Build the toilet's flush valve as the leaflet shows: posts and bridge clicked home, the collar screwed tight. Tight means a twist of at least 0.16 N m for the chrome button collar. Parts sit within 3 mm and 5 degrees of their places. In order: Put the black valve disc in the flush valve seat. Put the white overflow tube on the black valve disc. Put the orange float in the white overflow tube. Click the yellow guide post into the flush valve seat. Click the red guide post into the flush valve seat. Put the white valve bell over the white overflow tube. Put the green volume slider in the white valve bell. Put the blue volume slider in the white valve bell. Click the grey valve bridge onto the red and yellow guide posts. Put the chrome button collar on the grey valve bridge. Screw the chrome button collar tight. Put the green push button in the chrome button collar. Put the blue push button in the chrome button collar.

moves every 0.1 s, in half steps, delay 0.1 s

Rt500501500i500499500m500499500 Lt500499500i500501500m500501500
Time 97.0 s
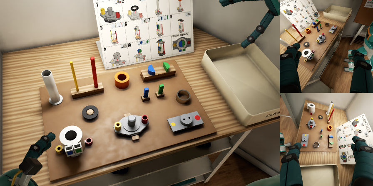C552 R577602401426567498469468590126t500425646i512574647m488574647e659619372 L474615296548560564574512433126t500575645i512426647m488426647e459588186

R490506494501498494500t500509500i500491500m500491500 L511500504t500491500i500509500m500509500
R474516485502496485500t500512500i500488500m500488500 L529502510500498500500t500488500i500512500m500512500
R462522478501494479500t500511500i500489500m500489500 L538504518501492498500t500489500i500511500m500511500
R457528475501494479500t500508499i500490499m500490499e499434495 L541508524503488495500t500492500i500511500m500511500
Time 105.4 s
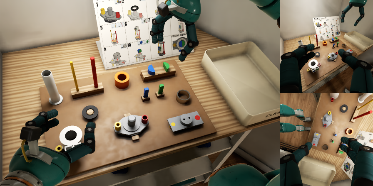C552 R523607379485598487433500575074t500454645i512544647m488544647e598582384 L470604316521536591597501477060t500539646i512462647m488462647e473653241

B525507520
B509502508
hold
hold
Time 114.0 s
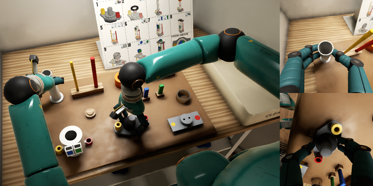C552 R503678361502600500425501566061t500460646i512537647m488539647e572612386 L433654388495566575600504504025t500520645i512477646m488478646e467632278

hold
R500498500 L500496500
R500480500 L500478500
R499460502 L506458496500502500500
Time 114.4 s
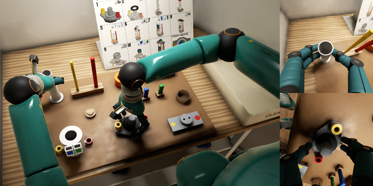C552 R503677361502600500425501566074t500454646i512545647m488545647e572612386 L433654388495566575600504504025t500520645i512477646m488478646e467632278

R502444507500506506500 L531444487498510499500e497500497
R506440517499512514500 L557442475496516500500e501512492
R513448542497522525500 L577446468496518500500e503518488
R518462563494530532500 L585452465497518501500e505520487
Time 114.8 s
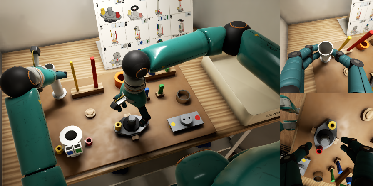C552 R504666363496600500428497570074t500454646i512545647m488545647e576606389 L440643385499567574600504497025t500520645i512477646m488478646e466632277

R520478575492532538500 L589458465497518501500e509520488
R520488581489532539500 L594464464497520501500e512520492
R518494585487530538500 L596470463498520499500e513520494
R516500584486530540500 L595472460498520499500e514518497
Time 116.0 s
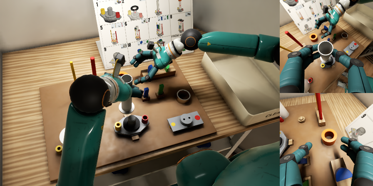C552 R507670411423564495492498600074t500454646i512545647m488545647e620619385 L501630360529569567590505457025t500520645i512477646m488478646e474645271

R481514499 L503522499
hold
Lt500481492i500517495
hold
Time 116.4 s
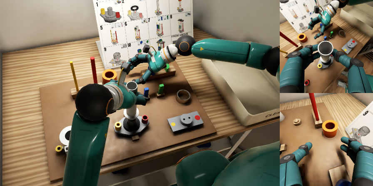C552 R503674412421561495494500600074t500454646i512545647m488545647e616624384 L503635360531569566588505453025t500520645i512477646m488478646e475647269

R497498501
R487492506 L500504500
R475488509 L503508499497500501500
R461492512 L504510500495500502500
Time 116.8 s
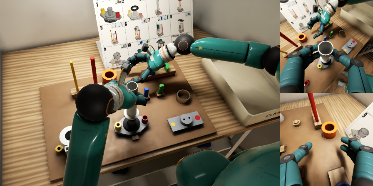C552 R501673413421561495494499600074t500454646i512545647m488545647e615624384 L503635359531569566588504453025t500520645i512478646m488478646e475647269

R454496514 L504510500
R460506508 L503512499497500501500
R473514502500502500500 L503512499497500501500
R487510501 L503514499
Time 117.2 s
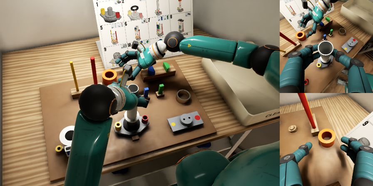C552 R493673415421561495493500600074t500454646i512545647m488545647e605625385 L504638359530571564588504453025t500520645i512478646m488478646e475647269

R496502500 L501518498
L500528500e511516489
L500534500
L500530500500498500500
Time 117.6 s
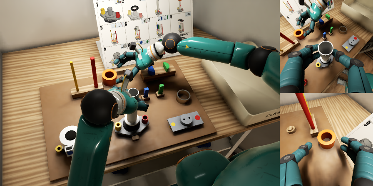C552 R491674415421561496494500600074t500454646i512545647m488545647e604626385 L504643359530571563588504453025t500520645i512478646m488478646e476649267

L498522499
L500512500
L500504500
hold
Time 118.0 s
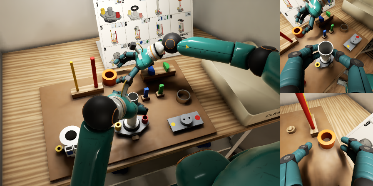C552 R491674415421561496494500600074t500454646i512545647m488545647e604626385 L504647359530571564589504454025t500520645i512478646m488478646e477652264

hold
R490508498t500505500i500495500m500495500 Lt500490497i500509498m500508498
R479516498 L499498497t500501500i500501500m500501500
R473520498499498502500i500495500 L493484486t500502500i500499500m500499500
R474520500t500505500i500495500m500495500 L484470474t500502500i500497500m500497500
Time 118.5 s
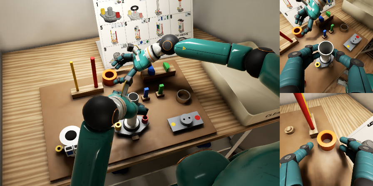C552 R488676415421561495494500600066t500458646i512541647m488541647e601627385 L504647359530571563589504454027t500522645i512477647m488478646e477652264

R477520499t500505500i500495500m500495500 L471460469507498498500t500502500i500496500m500496500e484500485
R479516498t500505500i500495500m500495500 L454460471512494496500t500507500i500493500m500494500e487506473
R487510499t500505500i500495500m500495500 L429476489520490493500i500495500e488514459
Rt500505500i500495500m500495500 L408492511527488491500i500498500e493520452
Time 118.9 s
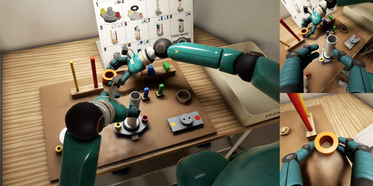C552 R484680414421561495493500600056t500463646i512536647m488536647e595630383 L496638353529566569590506457037t500527646i512472647m488473646e473652261

Rt500501500i500499500m500495500 L399510527530486490500e502524456
Rt500504499i500497499m500497499 L402516536530486488500t500501500e508520469
Rt500513497i500491498m500491498 L404520541530488488500e509514482
R500500500t500522494i500484497m500486497 L409524546530488488500e510508496
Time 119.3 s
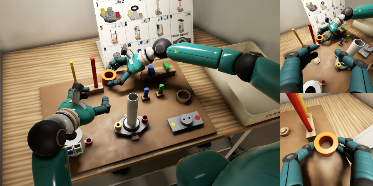C552 R483680415421561495493500600054t500464646i512535646m488534647e594630383 L474640360526547584594506467042t500530645i512471647m488471646e473656252

Rt500524493i500483496m500483496 L413526551530490488500e511502511
Ri500482496m500482496 L421526559529490488500e511494526
L437526567526492489500e513488544
L456524573525492491500
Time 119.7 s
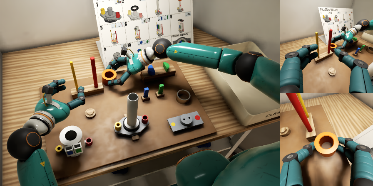C552 R483680415421561495493500600051t500466645i512534646m488533646e594630383 L455644372523525594597504475042t500530645i512471647m488471646e475656254

L482520562516494493500
L503510546505498498500
L509504525
L505500509
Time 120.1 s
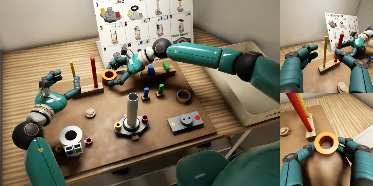C552 R483680415421561495493500600051t500466645i512534646m488533646e594630383 L451647384522515596597502478042t500530645i512471647m488471646e477652264

hold
hold
R500478500
R501454496
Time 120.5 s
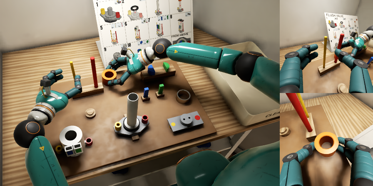C552 R483680414421561495493500600051t500466645i512534646m488533646e594630383 L451647384521515596598502478042t500530645i512471647m488471646e477652265

R506428485
R513416473
R518408460
R523412447501498498500
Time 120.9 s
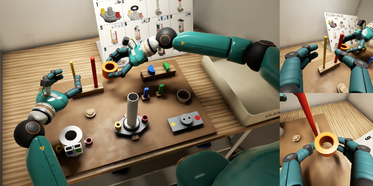C552 R485663411421561495494499600051t500466645i512534646m488533646e600622387 L451647384521515596597502478042t500530645i512471647m488471646e477652265

R528418436
R528424429
R530428426498500499500
R530430424
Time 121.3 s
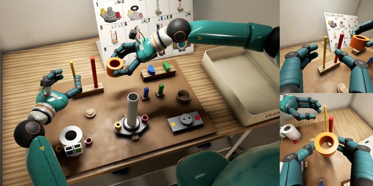C552 R491646396421561496493499600051t500466645i512534646m488533646e611610390 L451647384522515596597502478042t500530645i512471647m488471646e477652265

R534436421 L500500500
R535442417
R537450413
R535458411499498497500
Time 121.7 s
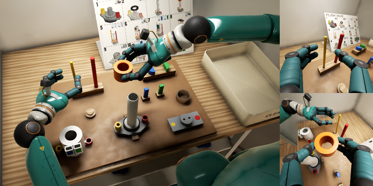C552 R499632379421561496494499600051t500466645i512534646m488533646e618602390 L451647384522515596597502478042t500530645i512471647m488471646e477652265

R533476416
R531498428
R519518458
R506528485
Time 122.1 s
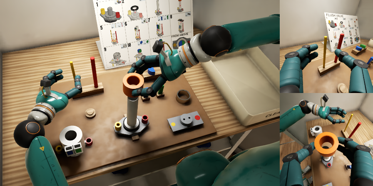C552 R506628362422562495493499600051t500466645i512534646m488533646e622599389 L451647384522515596597502478042t500530645i512471647m488471646e477652265

R499522497
hold
hold
hold
R499504502 L501502509t500496500i500504500m500504500
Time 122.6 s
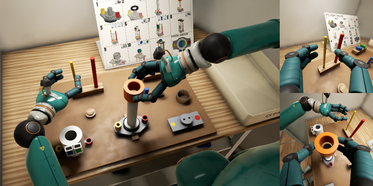C552 R506632361422562495493500600051t500466645i512534646m488533646e622602389 L451647384521516596597502478042t500530645i512471647m488471646e477652265

R497510501 L503502519t500495500i500505500
R497514501 L506500524499500502500t500495500i500505500m500504500
R497514501 L504500523t500495500i500505500m500504500
R500514500 L504502523t500495500i500505500m500504500
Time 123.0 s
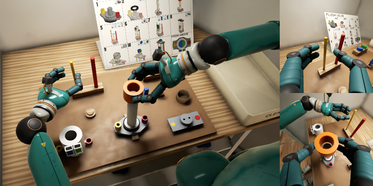C552 R505634361422562495493500600051t500466645i512534646m488533646e622603389 L452648388521516596597503478034t500526645i512475647m488474646e477650268

R500514500 L504502523499498502500t500495500i500505500m500504500
R500510500 L505502521t500495500i500505500m500504500
L503502519t500495500i500505500m500504500
L502502512t500495500i500505500m500504500
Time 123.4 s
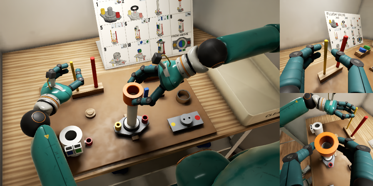C552 R505636361422562495493500600051t500466645i512534646m488533646e622605389 L452648392520516597598504479024t500520645i512480647m488479646e477647271

L501502503t500495500i500505500m500504500
Lt500495500i500505500m500504500
Lt500495500i500505500m500504500
Lt500495500i500505500m500504500
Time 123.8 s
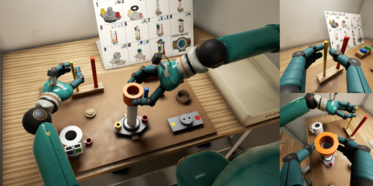C552 R505636361422562495493500600051t500466645i512534646m488533646e622605389 L453648394520516597598504479012t500514645i512486647m488483646e477647273

Lt500495500i500505500m500504500
Lt500500499i500501500m500504501
Lt500501499m500504500
Lm500505500
